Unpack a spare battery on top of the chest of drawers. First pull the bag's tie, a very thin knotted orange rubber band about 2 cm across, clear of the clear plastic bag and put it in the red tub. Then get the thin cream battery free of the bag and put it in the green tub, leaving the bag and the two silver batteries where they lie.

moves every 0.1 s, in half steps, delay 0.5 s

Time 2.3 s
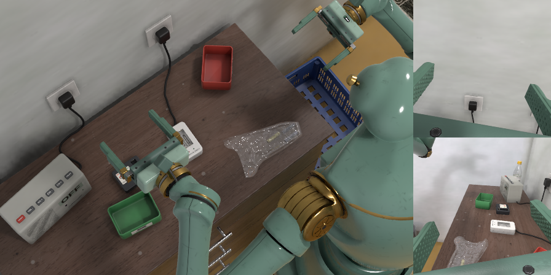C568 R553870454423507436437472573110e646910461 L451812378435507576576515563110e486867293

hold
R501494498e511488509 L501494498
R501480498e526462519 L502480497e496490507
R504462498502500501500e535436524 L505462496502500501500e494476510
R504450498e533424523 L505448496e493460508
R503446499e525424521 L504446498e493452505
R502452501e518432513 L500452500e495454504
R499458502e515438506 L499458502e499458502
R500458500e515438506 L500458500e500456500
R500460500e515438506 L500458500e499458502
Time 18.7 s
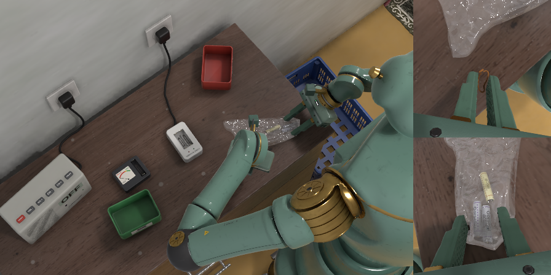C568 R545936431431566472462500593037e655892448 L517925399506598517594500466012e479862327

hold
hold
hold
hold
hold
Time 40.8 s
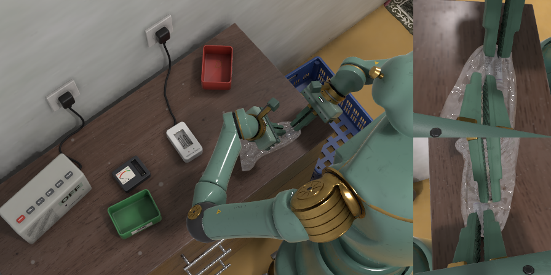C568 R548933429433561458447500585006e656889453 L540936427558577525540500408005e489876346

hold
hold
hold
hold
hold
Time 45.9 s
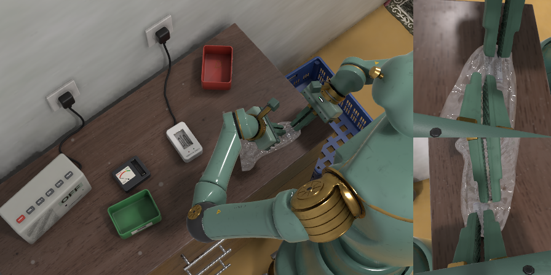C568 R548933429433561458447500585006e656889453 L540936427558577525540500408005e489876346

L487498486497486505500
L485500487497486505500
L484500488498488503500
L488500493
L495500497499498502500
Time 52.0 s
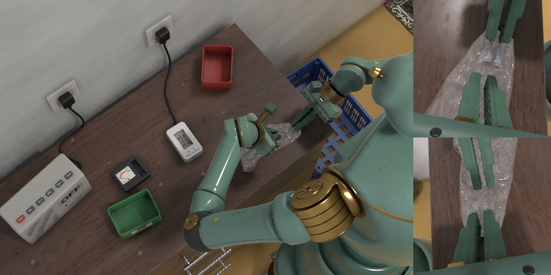C568 R548933429433561458447500585006e656889453 L536935423551581530551500414007e487875340

L493500501499484502500
L489500499499476502500
L487500499499470502500
L485502498498468503500
L485502498498468503500
L488500500499474502500
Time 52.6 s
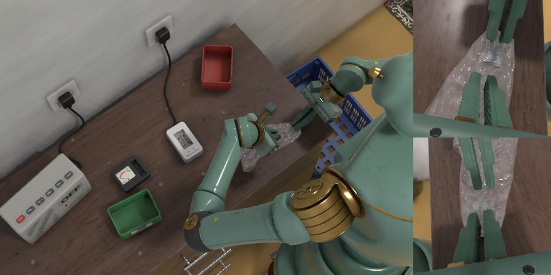C568 R548933429433561458447500585006e656889453 L536935424550581531553500415007e487875339

L492500498499482502500
hold
L497500501
hold
L500500500
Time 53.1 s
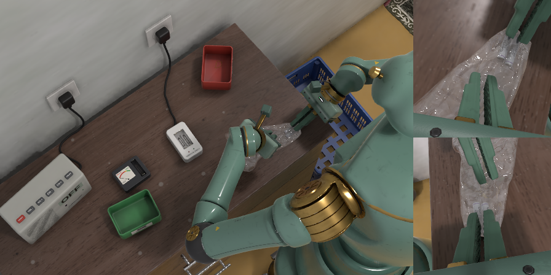C568 R548933429433561458447500585006e656889453 L532936423539582541573500432007e489876333

hold
hold
hold
hold
hold
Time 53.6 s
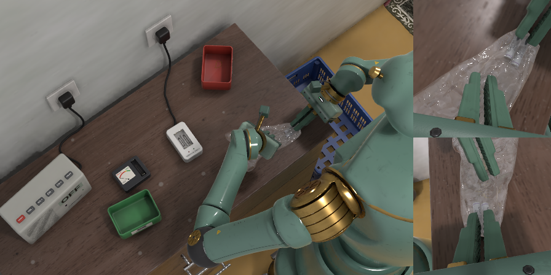C568 R548933429433561458447500585006e656889453 L531936423535583544578500438007e489877331

hold
hold
hold
hold
hold
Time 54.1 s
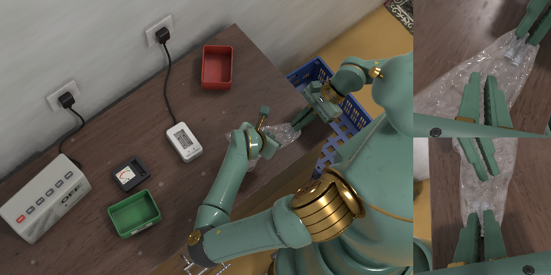C568 R548933429433561458447500585006e656889453 L531936423535583544578500438007e489877331

hold
hold
hold
hold
hold
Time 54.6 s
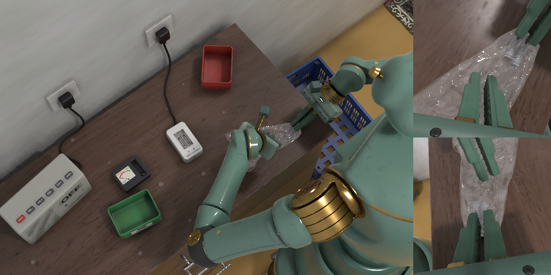C568 R548933429433561458447500585006e656889453 L531936423535583544578500438007e489877331

hold
hold
hold
hold
hold
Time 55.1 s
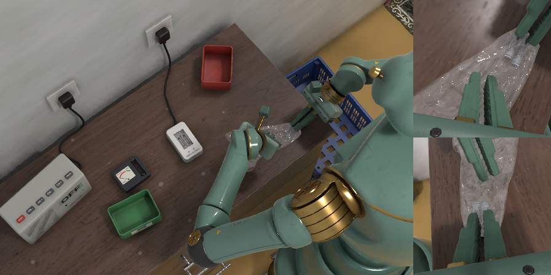C568 R548933429433561458447500585006e656889453 L531936423535583544578500438007e489877331

hold
hold
hold
hold
hold
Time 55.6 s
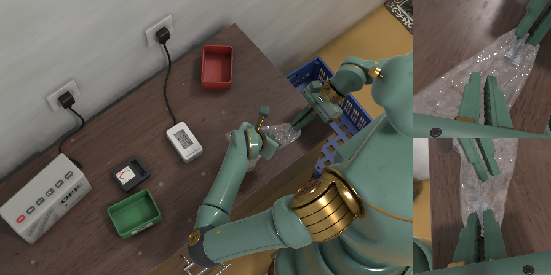C568 R548933429433561458447500585006e656889453 L531936423535583544578500438007e489877331

hold
hold
hold
hold
hold
hold
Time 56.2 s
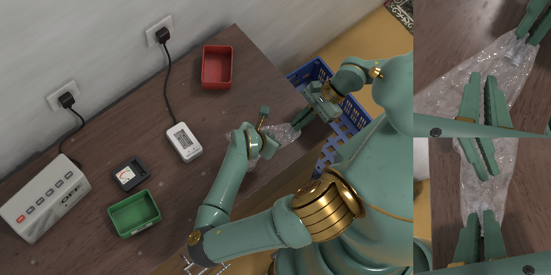C568 R548933429433561458447500585006e656889453 L531936423535583544578500438007e489877331

hold
hold
hold
hold
hold
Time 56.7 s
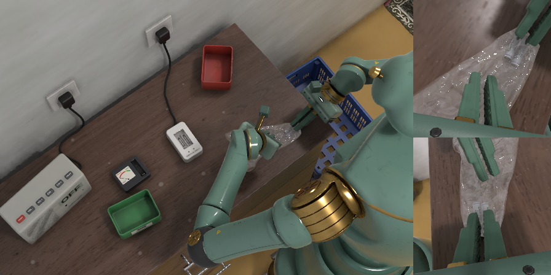C568 R548933429433561458447500585006e656889453 L531936423535583544578500438007e489877331

hold
hold
hold
hold
hold
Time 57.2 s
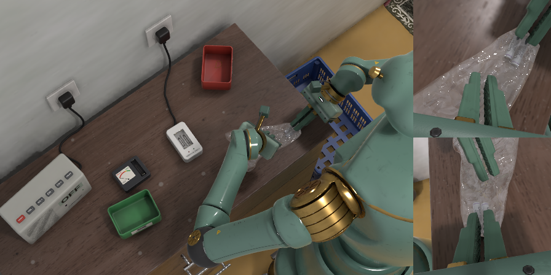C568 R548933429433561458447500585006e656889453 L531936423535583544578500438007e489877331

hold
hold
hold
hold
hold
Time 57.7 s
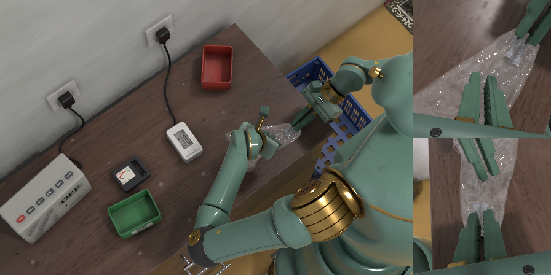C568 R548933429433561458447500585006e656889453 L531936423535583544578500438007e489877331

hold
hold
hold
hold
hold
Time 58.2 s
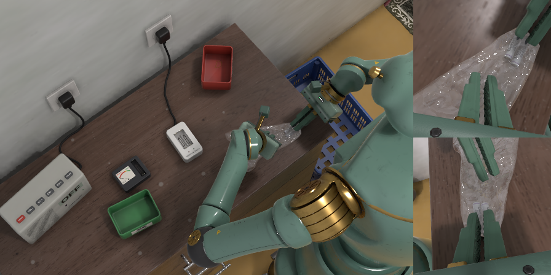C568 R548933429433561458447500585006e656889453 L531936423535583544578500438007e489877331

hold
hold
hold
hold
hold
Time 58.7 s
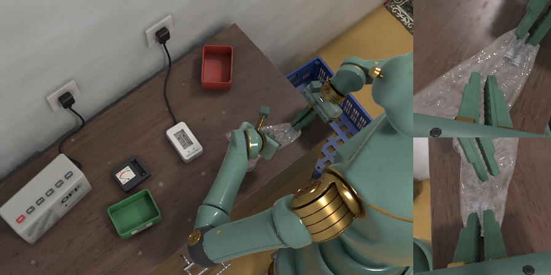C568 R548933429433561458447500585006e656889453 L531936423535583544578500438007e489877331

hold
hold
hold
hold
hold
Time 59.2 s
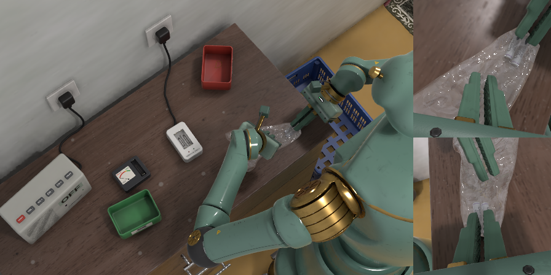C568 R548933429433561458447500585006e656889453 L531936423535583544578500438007e489877331

hold
hold
hold
hold
L491500492
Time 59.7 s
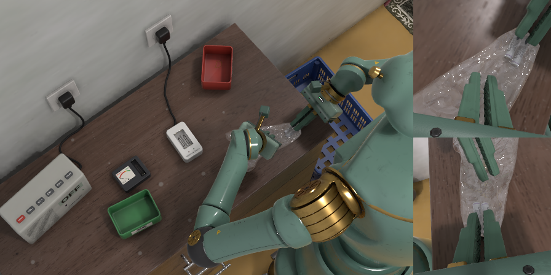C568 R548933429433561458447500585006e656889454 L531936423535583544578500438007e489877331

L480500486
L475500483
L473500482
L473500482
L477500484
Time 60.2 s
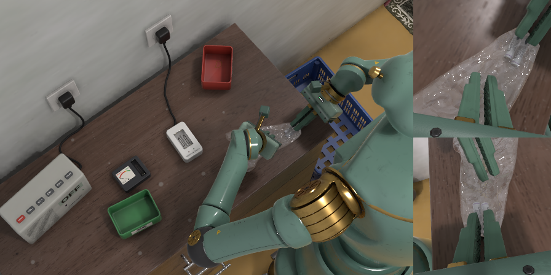C568 R548933429433561458447500585006e656889454 L531936423535583544578500438007e489877331

L486500492
hold
L500500500
hold
hold
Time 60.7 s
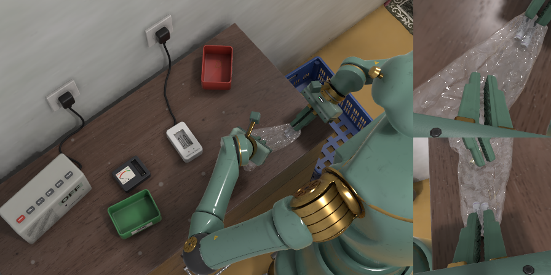C568 R548933429433561458447500585006e656889453 L524936419535583544578500438007e487874327

hold
hold
hold
hold
hold
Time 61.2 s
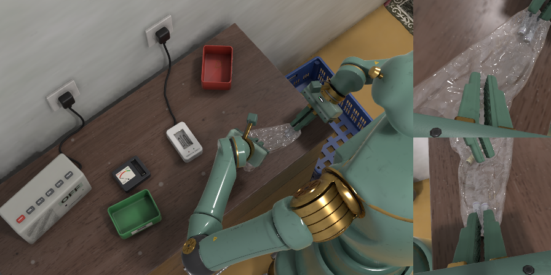C568 R548933429433561458447500585006e656889453 L523936418535583544578500438007e487873326

hold
hold
hold
hold
hold
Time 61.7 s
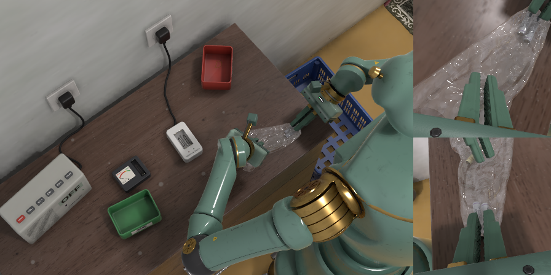C568 R548933429433561458447500585006e656889453 L523936418535583544578500438007e487873326

hold
hold
hold
hold
hold
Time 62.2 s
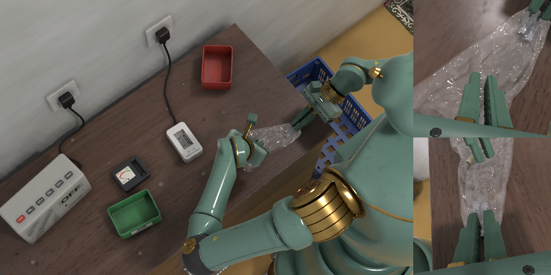C568 R548933429433561458447500585006e656889453 L523936418535583544578500438007e487873326

hold
hold
hold
hold
hold
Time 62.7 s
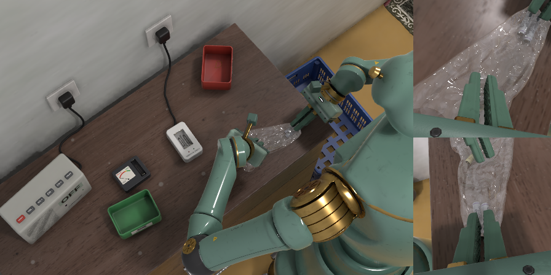C568 R548933429433561458447500585006e656889453 L523936418535583544578500438007e487873326

hold
hold
hold
hold
hold
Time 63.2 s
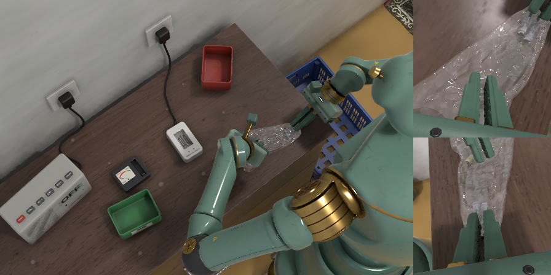C568 R548933429433561458447500585006e656889453 L523936418535583544578500438007e487873326

hold
hold
hold
hold
hold
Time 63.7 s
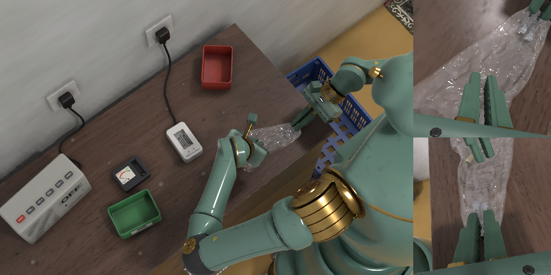C568 R548933429433561458447500585006e656889453 L523936418535583544578500438007e487873326

hold
hold
L505500499500506500500
L510500499500514500503
L515498497500522500500
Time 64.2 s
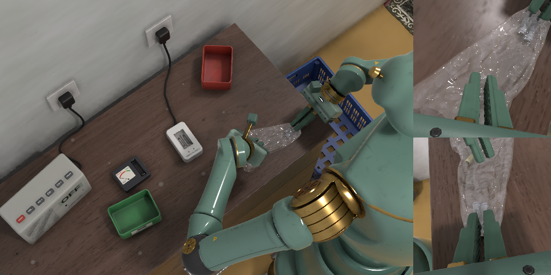C568 R548933429433561458447500585006e656889453 L523936418535583544578500438007e487873326

L518498497500526500508
L514500492500526500500
L507500488500524500500
L496500486500516500500
L489500487500510500500
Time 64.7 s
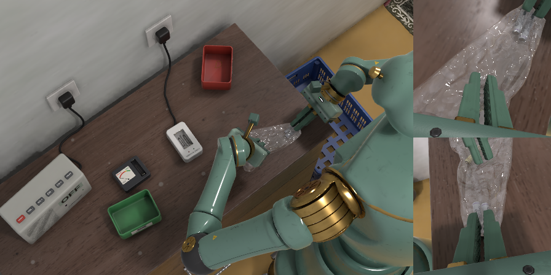C568 R548933429433561458447500585006e656889453 L524936418538583542574500433007e486873327

L484500484500506500500
L481500485498506499500
L481500485
L482500487500504500500
L487500490
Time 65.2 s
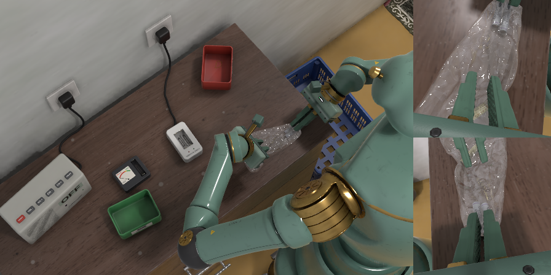C568 R548933429433561458447500585006e656889453 L526936415545583534559501419015e484871330

hold
hold
hold
hold
hold
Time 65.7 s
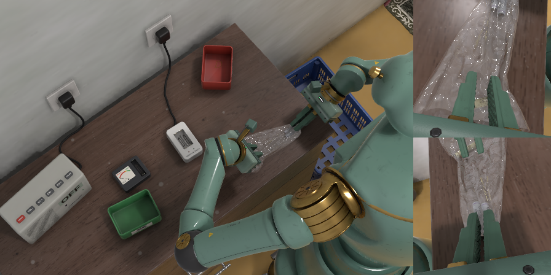C568 R548933429433561458447500585006e656889453 L521936412547583531556500417015e483868327

hold
hold
hold
hold
hold
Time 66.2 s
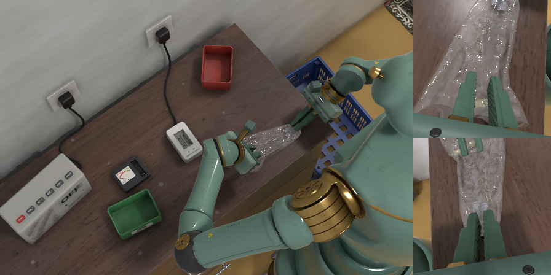C568 R548933429433561458447500585006e656889453 L521936411547583531555500417015e483868327

hold
hold
hold
hold
hold
hold
